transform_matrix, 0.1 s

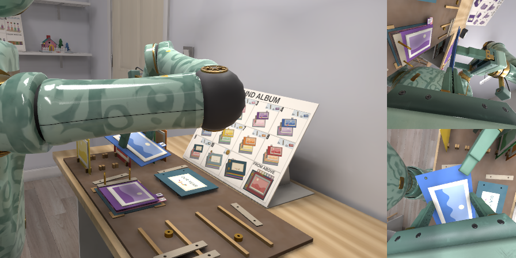R 422 -12 165, -14 32 -94, 92 39 0, 83. L 438 64 175, -39 -89 -24, 14 -32 94, 1. Camera 111 -741 401, 53 81 -25, 84 -54 5
right matrix: -0.367 0.920 -0.136 0.422 0.864 0.391 0.318 -0.012 0.345 -0.001 -0.938 0.165; gripper: 0.083
left matrix: 0.912 0.136 -0.388 0.438 -0.331 -0.317 -0.889 0.064 -0.244 0.939 -0.244 0.175; gripper: 0.001

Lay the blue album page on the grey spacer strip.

right matrix: -0.367 0.920 -0.136 0.422 0.864 0.391 0.317 -0.012 0.345 -0.002 -0.939 0.165; gripper: 0.073
left matrix: 0.912 0.136 -0.387 0.438 -0.331 -0.315 -0.890 0.064 -0.243 0.939 -0.242 0.176; gripper: 0.000
